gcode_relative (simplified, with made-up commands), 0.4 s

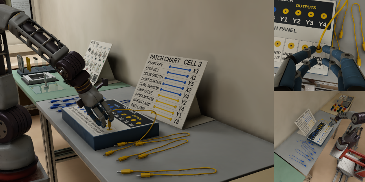R 634 -193 96, 44 7 -89, 16 -99 0, 13, tips 18 -15 146, 18 15 147, -18 13 146, -18 -13 146. Base. Camera 201 -1403 510, 42 88 -23, 90 -44 -6

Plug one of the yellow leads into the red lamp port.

G91 G1 X3.5 Y0.7 Z1.1 A0.0 B0.0 C0.0 S0.5
M100 (thumb) 0.0 6.0 0.0
M100 (index) 0.0 -6.1 0.4
M100 (middle) 0.0 -4.3 0.1
M100 (ring) 0.0 5.5 0.1
